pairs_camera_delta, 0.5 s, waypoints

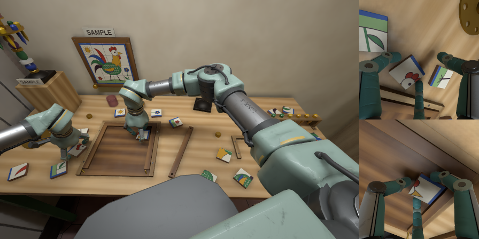R -188 67 682, -10 67 73, 99 9 6, 48, tips 0 -25 145, 33 13 147, -33 13 147. L -472 117 635, -37 50 78, -84 -54 -5, 77, tips 0 47 147, 40 -23 146, -40 -23 146. Base. Head -21 47. Camera 571, 0 -68 -73

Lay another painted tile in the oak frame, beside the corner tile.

R: position x=+0 y=+1 z=+1 rotation rx=+0.0 ry=+0.1 rz=+0.0 grip=+11 thumb thumb_x=+0 thumb_y=-19 thumb_z=+2 index index_x=-1 index_y=+14 index_z=-1 middle middle_x=+2 middle_y=+13 middle_z=+0 | L: position x=-1 y=+2 z=+1 rotation rx=+0.0 ry=-0.1 rz=+0.0 grip=-16 thumb thumb_x=+0 thumb_y=-12 thumb_z=+0 index index_x=-10 index_y=+6 index_z=+0 middle middle_x=+10 middle_y=+6 middle_z=+0 | base forward=+0 left=+0 turn_left=+0.0
